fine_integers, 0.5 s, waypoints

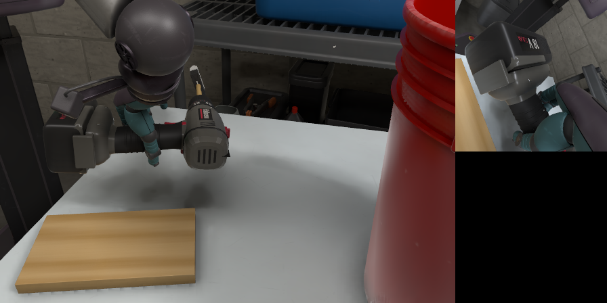R 538 188 137, -6 21 -98, -100 -9 4, 18, tips 23 27 126, 21 61 122, 4 59 122, -13 103 118, -45 104 101. Camera 1048 30 458, -74 42 -53, 50 87 -1
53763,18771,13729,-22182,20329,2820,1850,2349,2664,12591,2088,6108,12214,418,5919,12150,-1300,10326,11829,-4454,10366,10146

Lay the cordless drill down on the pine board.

59006,11449,8192,-19315,21962,4166,451,2561,4813,12082,2064,4563,11651,473,4841,11379,-1316,10291,11852,-4456,10368,10144
